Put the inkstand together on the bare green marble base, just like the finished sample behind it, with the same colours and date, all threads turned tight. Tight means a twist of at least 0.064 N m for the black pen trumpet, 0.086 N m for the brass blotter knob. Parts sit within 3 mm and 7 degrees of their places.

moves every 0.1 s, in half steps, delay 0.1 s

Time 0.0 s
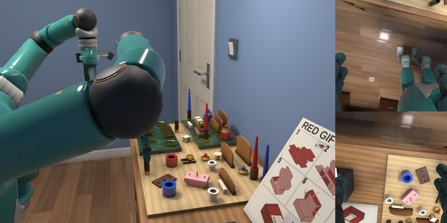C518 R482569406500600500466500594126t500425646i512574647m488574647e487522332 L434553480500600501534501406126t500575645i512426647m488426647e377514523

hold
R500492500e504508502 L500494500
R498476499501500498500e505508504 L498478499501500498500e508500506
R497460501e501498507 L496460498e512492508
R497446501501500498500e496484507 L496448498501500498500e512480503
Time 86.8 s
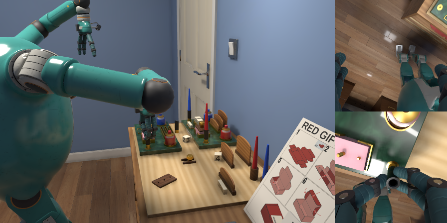C518 R479604499500600500552500414007t500488645i512511645m488513646e493545425 L402529587500600500562500422126t500575645i512426647m488426647e338502609

R500502498500490500500t500504498i500497499m500497499
R500502498500452500500t500499500i500501500m500501500
R500502498500412500500t500498500i500502500m500502500
R498502498500392500500t500497500i500503500m500504500
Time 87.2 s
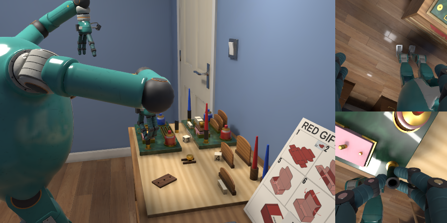C518 R479604498500600500570500429010t500486645i512513646m488513646e493545425 L402529587500600500562500422126t500575645i512426647m488426647e338502609

R498502498502388500500t500497500i500504500m500504500
R500500498502390500500t500497500m500504500
R502500498500390500500e504482500
R500500498500390500500t500497500i500502500
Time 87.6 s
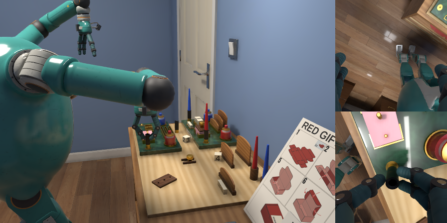C518 R479604498500600500600500504017t500482645i512516646m488518646e493543425 L402529587500600500562500422126t500575645i512426647m488426647e338502609

R500500498500390500500i500502501m500501501
R502498498500390500500i500502501m500501501
R502500498500392500500i500502501
R502500500502392500500
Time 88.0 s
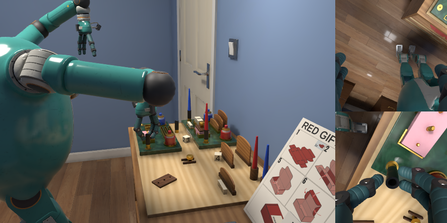C518 R479604497500600500565500576022t500480645i512518646m488519647e494540425 L402529587500600500562500422126t500575645i512426647m488426647e338502609

R502500500502390500500t500499501
R502500500500390500500e502486502
R502500500500390500500
R502500502500390500500
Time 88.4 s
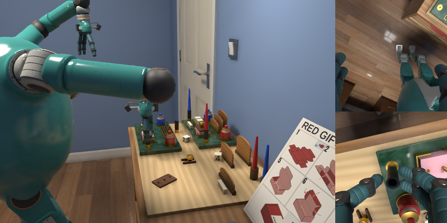C518 R480604497500600500488500599023t500479646i512519647m488519647e494538425 L402529587500600500562500422126t500575645i512426647m488426647e338502609

R500502500500392500500
R500500500500392500500
R502500502500390500500
R502500502500390500500
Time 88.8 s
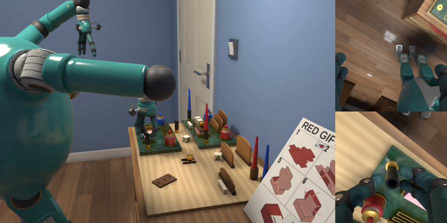C518 R480604498500600500419500558023t500479646i512519647m488519647e494536425 L402529587500600500562500422126t500575645i512426647m488426647e338502609

R500500502500390500500e502488504
R500500502502390500500
R500500502502390500500
R498500500500390500500
